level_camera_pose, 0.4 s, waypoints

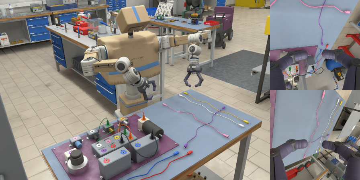R 84 679 1324, 56 72 42, 39 -67 63, 26, tips 0 -22 130, 0 21 131. L 333 677 1384, -10 87 -49, 72 -27 -63, 26, tips 0 22 130, 0 -21 130. Base. Camera 906, -2 44 90, 100 4 0
R521670581556572542539433563026t500500500i500500500 L583669596490587451572473437026t500500500i500500500 B500500500

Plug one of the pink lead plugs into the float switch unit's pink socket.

L584669596490587451572473437026t500501500 B492541638
